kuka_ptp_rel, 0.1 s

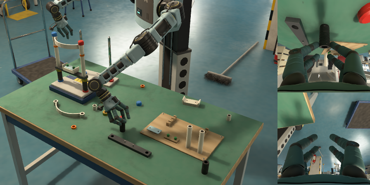R joints 95 61 -119 68 98 -91 78, 434 -495 908, -37 -11 -92, 29 -96 -1, 29, tips 18 -23 131, 19 23 131, -19 23 131, -19 -22 131. L joints 75 31 -119 48 -100 90 -122, 476 439 809, -38 57 -73, -83 -56 0, 24, tips 19 22 129, 19 -18 129, -19 -18 129, -19 17 129. Torso joints 730. Base. Camera 1052 1641 1787, -41 -75 -52, -88 48 0

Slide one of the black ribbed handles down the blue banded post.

R: GRIP(29.6)
L: GRIP(36.5)
